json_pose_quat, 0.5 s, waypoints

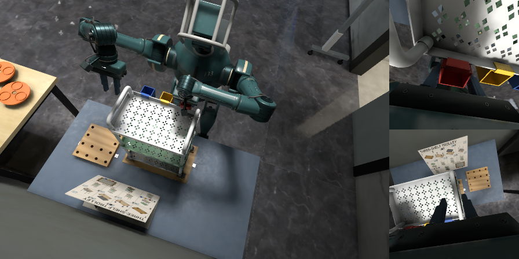R 407 -263 1295, 33 1 -94, -1 -100 -2, 36. L 268 4 1145, -26 0 -97, 0 -100 0, 55. Base. Camera 763 111 1949, -42 -3 -91, -30 95 10
{"right": {"position": [0.407, -0.263, 1.295], "rotation": [0.007, -0.985, 0.004, -0.170], "gripper": 0.036}, "left": {"position": [0.268, 0.004, 1.145], "rotation": [0.001, 0.991, 0.000, -0.131], "gripper": 0.055}, "base": [0.000, 0.000, 0.000]}

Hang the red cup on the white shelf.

{"right": {"position": [0.408, -0.264, 1.295], "rotation": [0.006, -0.986, 0.005, -0.168]}, "left": {"position": [0.268, 0.004, 1.133], "gripper": 0.045}}
